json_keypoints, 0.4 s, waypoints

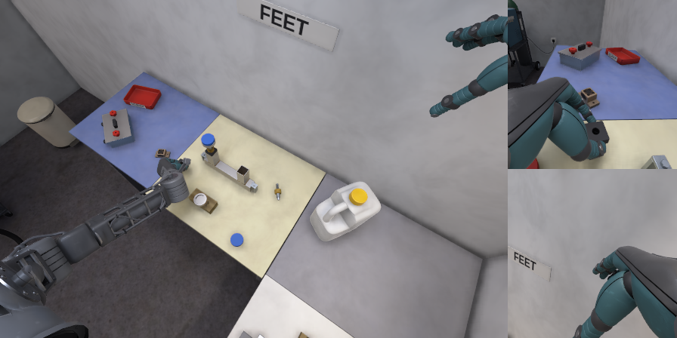R 618 -43 1415, 21 49 -84, 91 22 36, 96, tips 15 -12 123, 21 106 124, 4 106 125, -13 107 122. L 446 524 839, 61 11 -79, 17 -98 0, 17, tips 15 -22 124, 15 -65 125, 6 -44 70, -10 -40 61. Camera 214 35 1674, 39 25 -89, 55 -84 0
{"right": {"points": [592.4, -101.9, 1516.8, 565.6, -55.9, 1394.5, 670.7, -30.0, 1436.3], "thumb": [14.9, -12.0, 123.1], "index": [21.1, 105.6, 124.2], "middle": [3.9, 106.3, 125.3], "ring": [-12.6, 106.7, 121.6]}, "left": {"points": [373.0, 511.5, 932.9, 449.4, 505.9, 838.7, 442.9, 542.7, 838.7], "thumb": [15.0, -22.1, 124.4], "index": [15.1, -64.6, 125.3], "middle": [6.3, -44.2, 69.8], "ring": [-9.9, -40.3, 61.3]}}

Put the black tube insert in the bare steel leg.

{"right": {"points": [592.3, -101.7, 1516.5, 565.6, -55.7, 1394.3, 670.6, -29.8, 1436.1]}, "left": {"points": [371.7, 462.6, 987.1, 446.8, 461.6, 892.9, 443.7, 483.6, 892.8], "thumb": [16.2, -36.2, 121.6], "index": [17.2, -51.6, 122.1], "middle": [6.3, -44.3, 66.0], "ring": [-9.9, -41.3, 57.7]}}
